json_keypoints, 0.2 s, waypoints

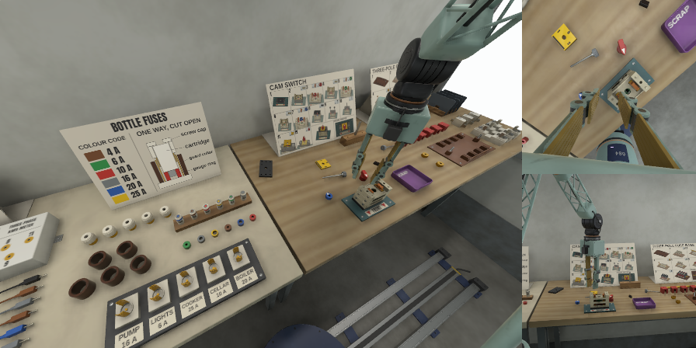R 601 58 133, -5 0 -100, -13 -99 1, 45. Base. Camera 55 238 602, 65 24 -72, 35 -94 0
{"arm": {"points": [607.1, 59.0, 252.8, 605.0, 90.8, 132.6, 596.6, 26.1, 133.3]}, "base": [0.0, 0.0, 0.000]}

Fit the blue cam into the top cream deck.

{"arm": {"points": [617.4, 84.7, 246.2, 601.2, 114.3, 126.5, 614.4, 50.3, 126.7]}}
